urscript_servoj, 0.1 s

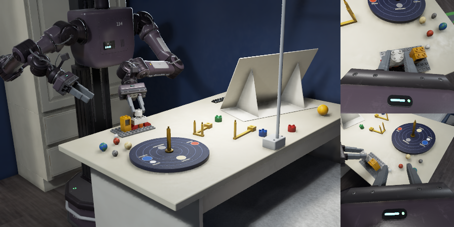R joints -9 65 31 101 -71 13 -127, 515 -401 181, 62 53 -58, 65 -76 0, 45. L joints 46 5 -72 95 -16 -73 -106, 520 -176 78, 71 -28 -64, -36 -93 1, 30. Torso joints 623. Base. Camera 1848 -1189 604, -71 63 -31, 67 74 -3
servoj([-0.1565, 1.1418, 0.5420, 1.7598, -1.2354, 0.2289, -2.2118]) # right
rq_move(151) # right
servoj([0.8048, 0.0812, -1.2512, 1.6543, -0.2831, -1.2816, -1.8436]) # left
rq_move(185) # left
set_torso([0.623])
set_base([0.000, 0.000, 0.0000])

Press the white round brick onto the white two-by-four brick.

servoj([0.8131, 0.0831, -1.2678, 1.6381, -0.2719, -1.2644, -1.8379]) # left
rq_move(254) # left
set_base([0.000, 0.000, 0.0003])
